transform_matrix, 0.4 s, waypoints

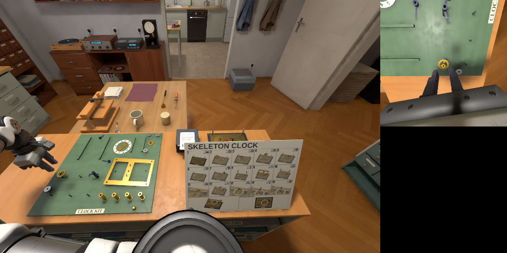R 577 567 117, 0 -2 -100, -98 -22 0, 25. Base. Camera 251 -2 662, 70 -2 -71, -3 -100 0
matrix: 0.216 -0.976 0.004 0.577 -0.976 -0.216 -0.019 0.567 0.019 0.000 -1.000 0.117; gripper: 0.025
base: 0.000 0.000 0.000

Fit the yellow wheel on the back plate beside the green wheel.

matrix: 0.227 -0.974 0.004 0.578 -0.974 -0.227 -0.011 0.572 0.012 -0.001 -1.000 0.061
